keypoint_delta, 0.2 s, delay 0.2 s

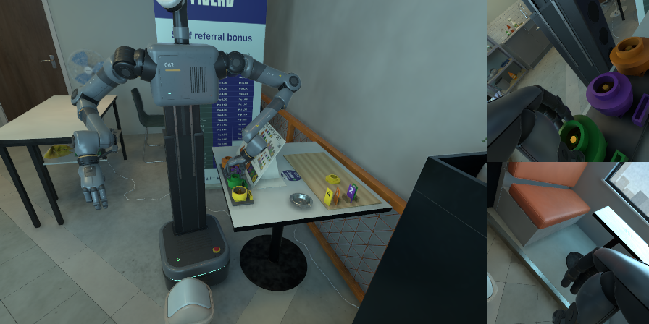R -479 569 710, -2 100 0, 45 1 -89, 34, tips 17 22 123, 26 72 125, 6 72 124, -13 40 67. L -9 658 1064, 0 100 0, 98 0 -21, 39, tips 17 -18 123, 26 -74 124, 6 -73 124, -13 -40 62. Base. Camera 1484, 2 48 88, 100 -5 0

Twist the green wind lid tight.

R500501499498499504502499496t500500500i500500500r500500500 L500506500464501475534500526t503469491i499516496m500513496r500500497 B500500500
